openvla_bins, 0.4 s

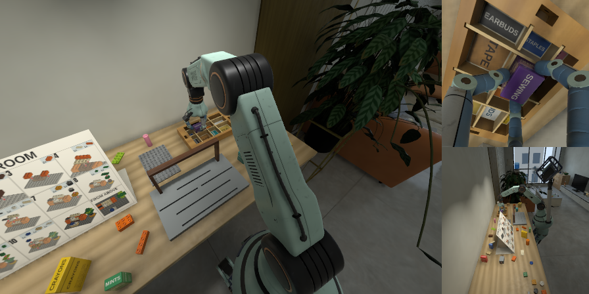R -107 -101 785, -1 67 75, -56 -62 55, 46, tips 0 -17 146, 32 18 147, -34 19 146. Base. Head -36 49. Camera 1529, 0 -66 -75

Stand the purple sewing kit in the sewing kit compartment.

128 128 128 128 128 128 148 128 107 129 141 135 128 115 135 129 128 128 128 128 128
